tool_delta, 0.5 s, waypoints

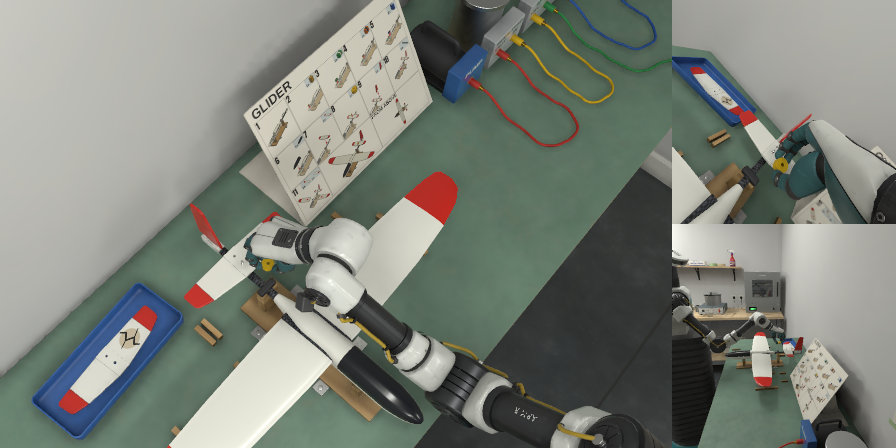R -79 1261 517, -14 99 8, -91 -16 38, 15, tips 15 31 124, 23 60 125, 6 62 125, -10 42 56, -22 42 51. Base. Camera 1441, 3 90 43, 100 -3 0

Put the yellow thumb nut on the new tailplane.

R498551531517504476485t500510497i499496499m500495498r501499501l500500500 B500500500
